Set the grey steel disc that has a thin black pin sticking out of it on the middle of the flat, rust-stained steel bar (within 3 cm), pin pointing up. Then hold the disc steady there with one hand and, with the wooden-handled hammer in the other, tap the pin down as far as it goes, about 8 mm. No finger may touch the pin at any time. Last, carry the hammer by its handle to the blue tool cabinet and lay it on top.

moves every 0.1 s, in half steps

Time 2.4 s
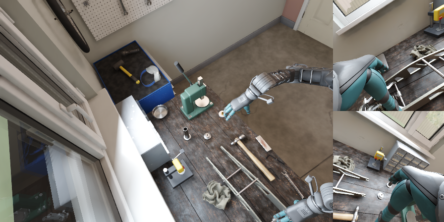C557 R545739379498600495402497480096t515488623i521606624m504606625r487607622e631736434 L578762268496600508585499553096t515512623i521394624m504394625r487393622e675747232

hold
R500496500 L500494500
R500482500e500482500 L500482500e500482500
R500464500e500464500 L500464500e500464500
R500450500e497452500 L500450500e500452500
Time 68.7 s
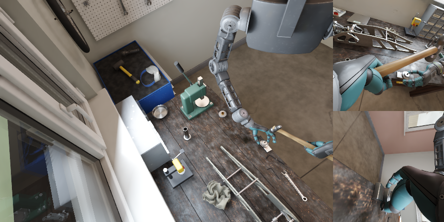C557 R589807366512565425599488506054t517523624i522578625m504606625r487607622e533744478 L626773345471570566569467565000t511442611i520461609m505461570r492465561e712722400

Ri500496498 L486712486445504479500
Ri499494500 L492566500487500496500r498498497
Ri497494501 L501376501537494517500t504478483r497498497
Ri496494501 L508444483508498506500r497498496
Ri496494501 L499618493465506487500r497498496
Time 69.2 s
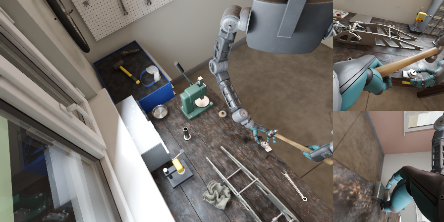C557 R590806365512564424599488506051t518524624i520574625m504606625r487607622e533744478 L626783341474577558567471569000t511442611i520462609m505461570r489465561e709724401

R496502507i498494501 L493550516493502499500r499498496
Ri501497501 L504378510537496517500r501498496
Rt501504499i504500499 L506438480509496508500
Ri504506499 L497618492466506489500r503496500
Ri505506499 L492552517494502500500r502495501e493508504
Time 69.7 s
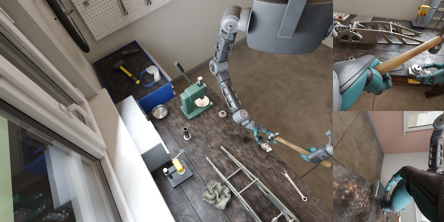C557 R589806365512564425599488506047t517527624i521572625m504606625r487607622e533744478 L625795342477583551567475570000t511442611i520462609m505461569r490465559e706727403

Ri504506499 L503378511537496517500r502494502e528468477
Ri503502499 L507438482509498508500r501495502
Ri499500500 L499618493465506487500r499495502
Rt501502500i497498500 L492552517493502499500i499505496r498496500
Ri497497501 L504378510537496517500
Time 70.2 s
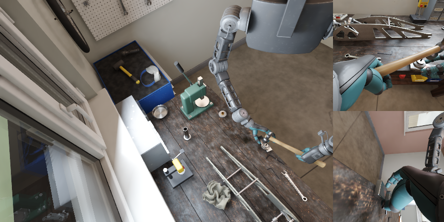C557 R588807367512565425599489506049t517528623i523578625m504606625r487607622e533744478 L624797346479582553567473569000t511442611i520458611m505462571r491464563e707727403

Ri496494500 L506438480510496510500r498499494
Ri496493501 L499618490466506489500i499506496r498499493
Ri498495500 L492552517494502497500i499504497r498499493
Ri501500500 L503356511544496518500r498499494
Ri504500499 L513310484547492524500i499508495r500497497
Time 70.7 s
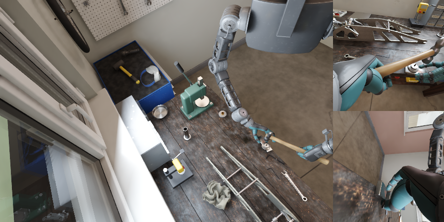C557 R589806367512565425599488506046t518528624i519572626m504606625r487607622e533744478 L625784345473575560567469568000t511441611i520459610m505461570r489466558e709724401

Ri504503499 L506414497r501496499
Ri505504499 L497490511510500507500r501496501
Ri504504499 Lr502495502
Ri501501500 Lr501495503
Ri497497501 Lr501494503
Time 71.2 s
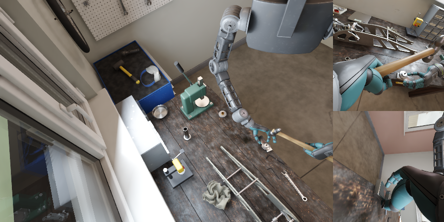C557 R589807366512565425599488506048t518528624i525577624m504606625r487607622e533744478 L626773345469567568568465565000t511441611i520460610m505461570r491465560e711722399

Ri495494501
Ri495494501 L499498499r499495501
Ri496494501
Ri497493500
Ri500495499 L500500500500500503500
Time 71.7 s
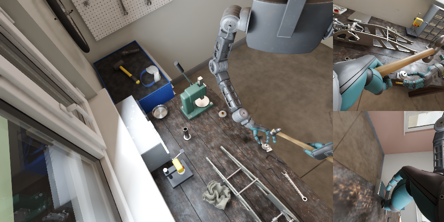C557 R589806366512565425599488506046t518528624i518572626m504606625r487607622e533744478 L625773345470567568568465565000t511441611i520460610m505461570r491463563e710722399

Ri503500499
Ri504505499 L500498500
R500498500e507502504
R500492500i502502500
R501488501i502500500
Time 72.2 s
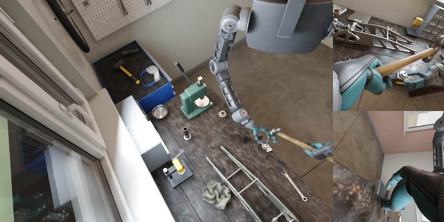C557 R589806366512565425599488506047t518528624i521576625m504606625r487607622e533745478 L625773345470567567568465565000t511441611i520460610m505461570r491463563e711722399

Rt501503499i501499500
Ri499499500
hold
hold
R501500499t496477502i500511500m500479500r500482501
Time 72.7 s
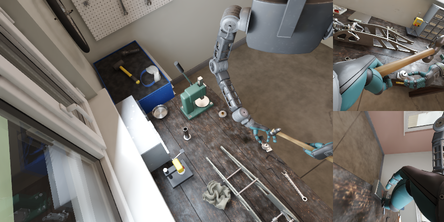C557 R589805366512565425599488506044t519531623i521574625m504606625r487606622e533744479 L625773345470567567568465565000t511441611i520460610m505461570r491463563e711722399

Ri500511500
R504500499499500504500r500486500
R503500500497500508500r500493499
R504500501499500507500r500496499
R503504500
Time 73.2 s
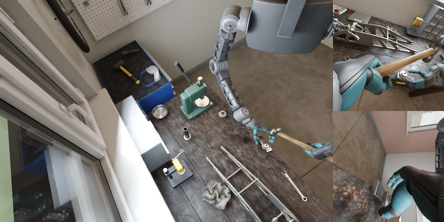C557 R590805366510564424600492506062t515508625i521585625m504585625r487586622e533745479 L625773345470567567568465565000t511441611i520460610m505461570r491463563e711722399

R501508499
R500510500
R500512500
R500514500
R500512500
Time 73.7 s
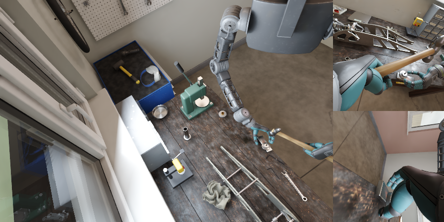C557 R590808366510564424600492506062t515508625i521585625m504585625r487586622e534745478 L625773345470567567568465565000t511441611i520460610m505461570r491463563e711722399

R500508500
hold
hold
hold
R493500496
R487500493
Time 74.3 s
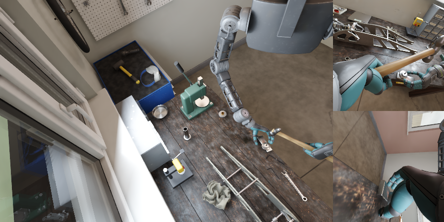C557 R589809366510564424600492506062t515508625i521585625m504585625r487586622e534745478 L625773345470567567568465565000t511441611i520460610m505461570r491463563e711722399

R486500492
R487500493
R484500493
R483498492
R482498490
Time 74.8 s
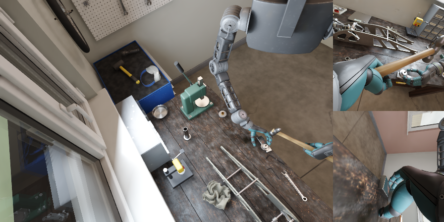C557 R586809364510565424599492506064t515508625i521588625m504586625r487586622e533744476 L625773345470567567568465565000t511441611i520460610m505461570r491463563e711722399

R482498490
R483500492i499496500
R484498493i499495500
R493496496
R501490499i499494501
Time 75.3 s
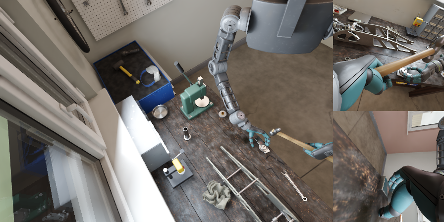C557 R583808363510565424600492506063t515508625i521586625m504585625r487586622e531744476 L625773345470567567568465565000t511441611i520460610m505461570r491463563e711722399

R506486500
R503486500
R500492500i500498500
Ri500500499
Ri501502499
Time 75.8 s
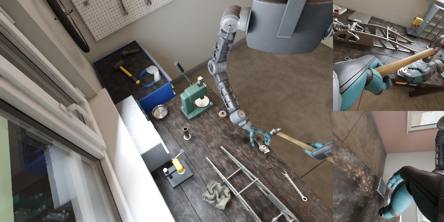C557 R584806363510565424600493506061t515508625i520582625m504585625r487586622e531744476 L625773345470567567568465565000t511441611i520460610m505461570r491463563e711722399

Ri501503500
R500500497t500499500i501500500r500498500
R503498489t500504500i500496500m500499500
R507498479500500497500t500502500i500499500m500498500
R508498475t500506500i500498500m500498500
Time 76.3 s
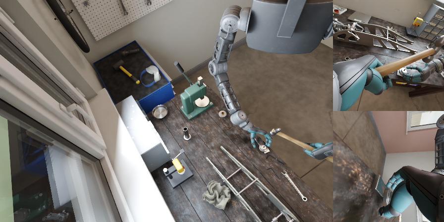C557 R585806360510564424599491506058t515510625i521582625m504584625r487584622e532744474 L625773345470567567568465565000t511441611i520460610m505461570r491463563e711722399

R508500477t500500499i500502500
R507500482t500499500i500501500
R504500484t500498500e496498482
R503500492e491496489
hold
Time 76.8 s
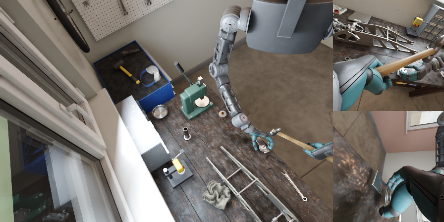C557 R586806357510564424599491506058t515510624i521583625m504583625r487584622e532744470 L625773345470567567568465565000t511441611i520460610m505461570r491463563e711722399

hold
hold
Rt500505500i500495500m500495500r500495500
hold
Ri500495500m500495500r500495500
Rt500501500i500499500m500499500r500494500
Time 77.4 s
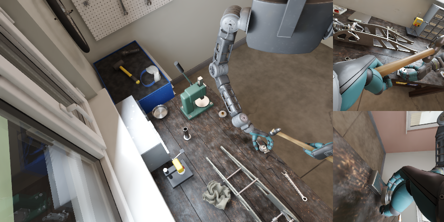C557 R586806357510564424599491506049t515514625i521579625m504579625r487579622e532744470 L625773345470567567568465565000t511441611i520460610m505461570r491463563e711722399

Rt500504500i500497500
Rt501507499i500496499m500499499
Rt501508499i500494499m500497499r500497500
Rt500499500i500499500m500499500r500503500
Rr500503500
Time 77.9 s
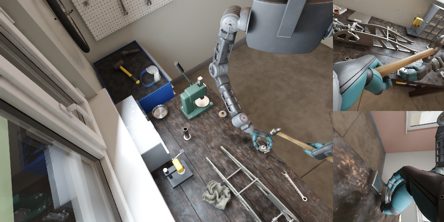C557 R586806357510564424599491506043t515519624i521577625m504576624r487574622e532744470 L625773345470567567568465565000t511441611i520460610m505461570r491463563e711722399

hold
hold
Ri499499500
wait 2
Rt500503500i500498500r500495500
R499500499t500508499i500496500m500498500
Rt500510499i500495500
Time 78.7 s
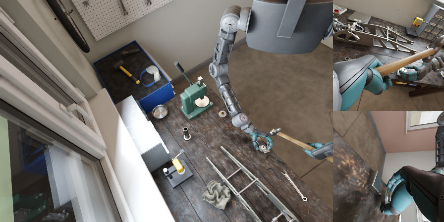C557 R586806357510564424599491506044t515518624i521577626m504577625r487574622e532744470 L625773345470567567568465565000t511441611i520460610m505461570r491463563e711722399

Ri500494499m500497500r500498500
R500500503t500506499r500498500
R501500507t500503499i500494499
R501500513t500502500i500495500
R503500517t501502500i500497500m500501500
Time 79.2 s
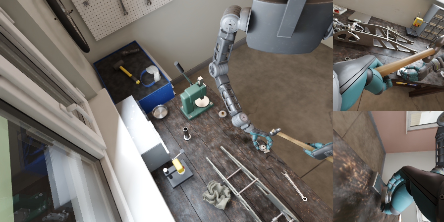C557 R586806358510564424599491506041t515519624i521577625m504574625r487571622e532744471 L625773345470567567568465565000t511441611i520460610m505461570r491463563e711722399

R504500518t501502500
R503500520t501502500
R501500518m500501500
R501500516i500498500
R501500510t500501500
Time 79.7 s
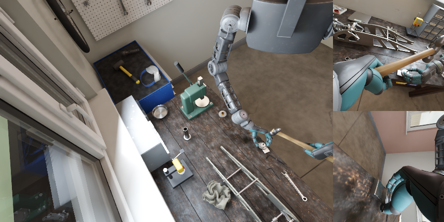C557 R587806363510564424599491506042t515519625i521576626m504575625r487571622e531744475 L625773345470567567568465565000t511441611i520460610m505461570r491463563e711722399

Ri500499500
R501500501t500502500m500499500r500499500
Rt500501500r500505500
Rt500501500i500499500r500499500
Rt499493500i500503500m500504501r501504501
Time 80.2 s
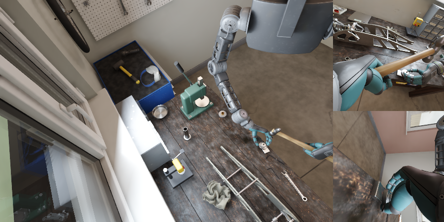C557 R587806363510564424599491506040t515519625i521575626m504575625r487573622e531744476 L625773345470567567568465565000t511441611i520460610m505461570r491463563e711722399

Rr501504501
Rt499495500m501504501
Rt500499500i500502500m501504501r501504501
Rt500501500m500504501r500504500
Rm500504501r500504500
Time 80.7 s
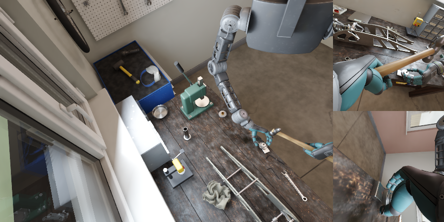C557 R587806363510564424599491506051t514514625i521578626m505581627r489578623e531744476 L625773345470567567568465565000t511441611i520460610m505461570r491463563e711722399

Rm500504501r500504500
Rm500505501r500504500
Rr500504500
Rm500505500r500504500
Rm500505500r500504500
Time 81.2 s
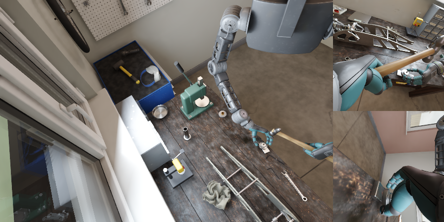C557 R587806363510564424599491506054t514514625i521579626m504587628r489584623e531744476 L625773345470567567568465565000t511441611i520460610m505461570r491463563e711722399

Rm500505500r500504500
Rm500505500r500504500
R500500497m500503500 L499496499t495494496i499504497m500501499r500500499
R500500494m500503500r500503500 L496496496
R500500492m500503500r500503500 L490494493500502503500t495494496
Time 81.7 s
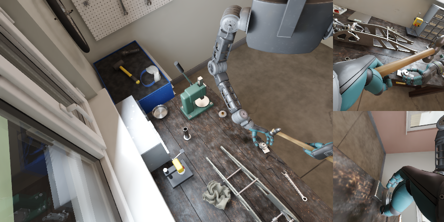C557 R587806363510564424599491506057t514514625i521579626m504594628r489590623e531744475 L625773345470567567568465565000t510444612i520460609m505462570r491464563e710722399

R501500490 L487492490499502501500t495494496i500504498
R501500490m500502500r500503500 L486490489500502500500t495494496
R500500492m500502500r500503500 L490492490t495494497i500502499m501500500r500499500
L493494493500500503500
Rr500503500
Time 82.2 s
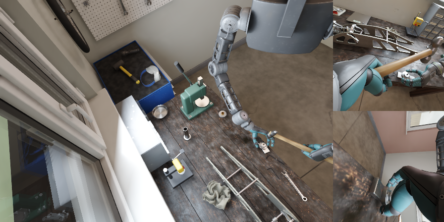C557 R587806361510564424599491506059t514514625i521579626m504598628r488594623e531744473 L622772343472569567568465565000t508446614i520458610m505462570r491465563e708723397

Rm500501500 L499498499500500503500
Rr499503500
Rr499503500 L500498500
Rt500503500i500497500m500501499 L500496500
Rr500503499
Rm500501499r500503499
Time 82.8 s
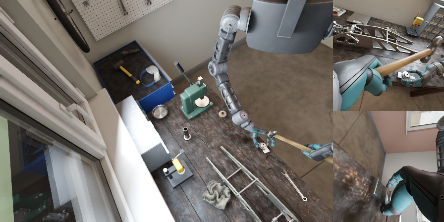C557 R587806361510564424599491506056t514517625i521577626m504599627r488599623e531744473 L622772343472569567568465565000t508446614i520458610m505462570r491465563e708723396

Ri501497500m500502500
Rm500503500r500503499
Rt501501500r500503499
Rt501500500
Ri499498500m500501499
hold
Rm500501499
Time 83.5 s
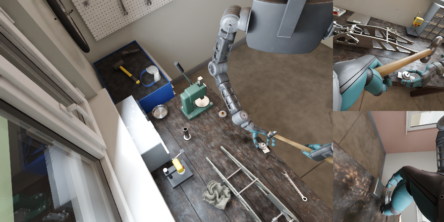C557 R587806361510564424599491506058t515516625i521576626m504602626r487603622e531744473 L622772343472569567568465565000t508446614i520458610m505462570r491465563e708723396

Ri499499500m500502500
Ri500500499m500503500
hold
Lt505477483
hold
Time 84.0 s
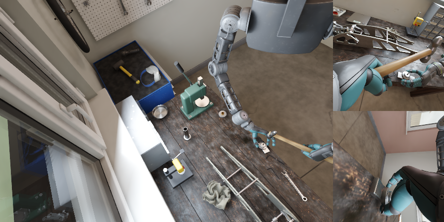C557 R587806361510564424599491506060t515516625i521576625m504605626r487604621e531744473 L622772343472569567568465565000t509443613i520457610m505461570r491465564e708723396

Rm500501499 Lt505477483
Lt505478483
Rt501500500i501499500
Lt505478483
hold
Ri500499500 Li499509492m501500494r499499494
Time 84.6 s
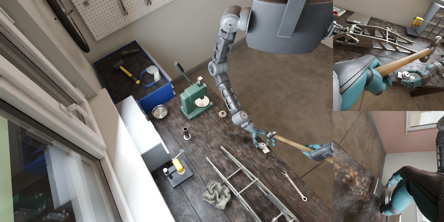C557 R587806361510564424599491506060t516516625i522576625m504606625r487604621e531744473 L622772343472569567568465565000t510442611i520457611m505461570r491465564e708723396

Ri499499500 Lt505478483r498500493
Lr497500493
Li499507495r497499494
Rt501501500 Li499507496m500500494r499498496
Lr501497498
Lr503496501
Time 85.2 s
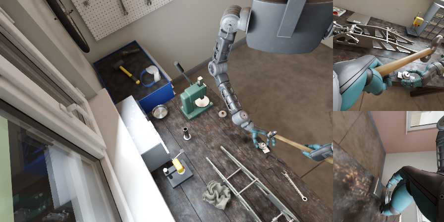C557 R587806361510564424599491506060t516516625i521576625m504606625r487604621e531744473 L622772343472569567568465565000t510442611i520458608m505461570r489466559e708723396

hold
hold
hold
L494630494469508497500
L492718494448516493500
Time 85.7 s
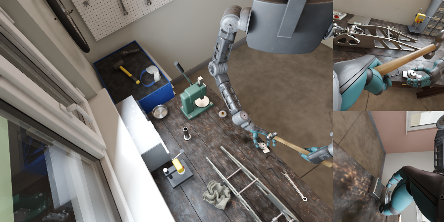C557 R587806360510564424599491506060t517516625i521576625m504606625r487604621e531744473 L622787340475578558569472567000t510441611i520459608m505460569r491464560e706724397

R499500501i500499500 L494576508484510504500r498497498
R500500500 L504370504525498517500i499507495r497497498
L508442483506498506500r497497498
L499624496472504492500r497497498
L492554517497502500500r499497498
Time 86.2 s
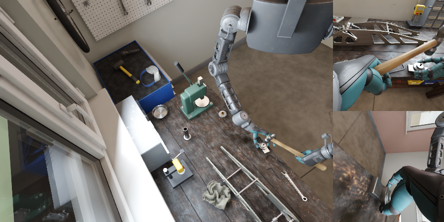C557 R587806361510565424599491506060t517516625i521576625m504606625r488604621e531744473 L621798342477582553571477566000t510441611i520459608m505460569r488464560e703728400

L501374510530496513500i499506495r501497497e534468480
L507442482506498506500e517482486
L499624493472506492500e469528514
Ri500499500 L493554518497502500500r501498498
L503374511530496513500i499506495r502497498
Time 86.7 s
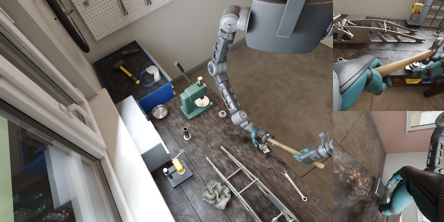C557 R586807362510565425599492506060t517516625i521575625m504606625r488604621e531744473 L621790343475578558572475565000t510441611i520459607m505460570r490465560e703729400

L508442483507498504500
L499624493473506490500
L492554517496502499500
L503374508530496513500i499506495r499497498
L504436479506496508500
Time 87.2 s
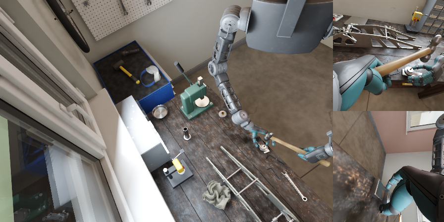C557 R587806361511564424599491506059t517516625i521575625m504606625r488604621e531744474 L622779341473575561571473565000t510441611i520458607m505460570r492465560e705726399

L499624493473504493500r498497498
L492556520497502500500r497497498
Ri500501500 L504352510534496514500
L510302482535494518500i498509493r498497498
L507412496521498510500
